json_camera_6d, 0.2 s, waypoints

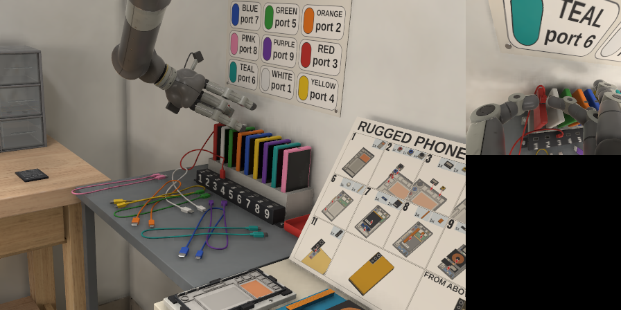R -19 -106 1364, 77 44 47, 47 11 -88, 14, tips 0 -20 157, 30 101 173, 0 18 161, -30 100 174. Base. Camera 473, 4 -96 -29
{"arm": {"position": [-0.019, -0.106, 1.364], "rotation": [0.435, -0.892, 0.124, 0.470, 0.108, -0.876], "gripper": 0.014, "thumb": [0.000, -0.020, 0.157], "index": [0.030, 0.101, 0.173], "middle": [0.000, 0.018, 0.161], "ring": [-0.030, 0.100, 0.174]}, "base": [0.000, 0.000, 0.000]}

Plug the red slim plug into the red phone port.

{"arm": {"position": [-0.017, -0.114, 1.362], "rotation": [0.456, -0.881, 0.123, 0.489, 0.133, -0.862], "gripper": 0.016, "thumb": [0.000, -0.020, 0.157], "index": [0.030, 0.120, 0.161], "middle": [0.000, 0.019, 0.161], "ring": [-0.030, 0.123, 0.158]}, "base": [0.000, 0.000, 0.000]}
